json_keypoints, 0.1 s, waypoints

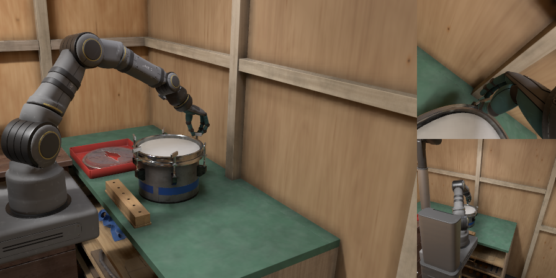R 612 187 178, 6 8 -99, 99 -11 5, 14, tips 9 27 104, 19 53 105, 6 55 105. Base. Camera -92 -998 618, 51 80 -32, 85 -53 2
{"arm": {"points": [604.8, 176.9, 297.8, 594.9, 188.9, 177.6, 628.5, 185.1, 179.3], "thumb": [9.1, 27.4, 103.9], "index": [19.3, 52.8, 104.8], "middle": [5.9, 55.0, 105.3]}, "base": [0.0, 0.0, 0.000]}

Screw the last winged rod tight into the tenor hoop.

{"arm": {"points": [602.1, 179.2, 297.5, 595.3, 192.7, 177.2, 628.4, 182.3, 179.2], "thumb": [13.9, 27.1, 104.0], "index": [20.3, 54.8, 104.8], "middle": [4.6, 54.7, 105.0]}, "base": [0.1, -0.7, 0.000]}
